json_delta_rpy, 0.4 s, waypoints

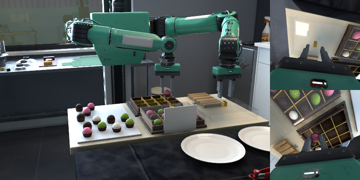R 551 143 854, 0 0 -100, -30 -96 0, 30. L 682 359 854, 0 -1 -100, 5 -100 1, 40. Base. Camera 1707 -236 1205, -94 19 -28, 20 98 -2

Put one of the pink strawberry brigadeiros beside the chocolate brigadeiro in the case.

{"right": {"position": {"x": -0.6, "y": 33.5, "z": -24.3}, "rotation": {"roll": 0.3, "pitch": -0.3, "yaw": 0.1}, "grip": 0.26}, "left": {"position": {"x": 0.1, "y": -0.3, "z": 0.1}}}
